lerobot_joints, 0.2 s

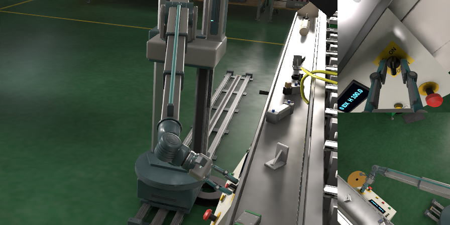R joints -15 78 290 271 69 -71 129, 1015 462 800, 0 91 -41, 71 -29 -65, 29. Torso joints 624. Camera 2285 618 1583, -88 -25 -40, -30 95 4
{"j1.pos": -14.7, "j2.pos": 77.5, "j3.pos": 290.3, "j4.pos": 271.2, "j5.pos": 68.6, "j6.pos": -71.4, "j7.pos": 129.3, "grip.pos": 30, "t1.pos": 623.7}

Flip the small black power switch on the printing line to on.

{"j1.pos": -14.7, "j2.pos": 77.6, "j3.pos": 289.6, "j4.pos": 270.5, "j5.pos": 68.6, "j6.pos": -71.5, "j7.pos": 129.3, "grip.pos": 60, "t1.pos": 623.7}
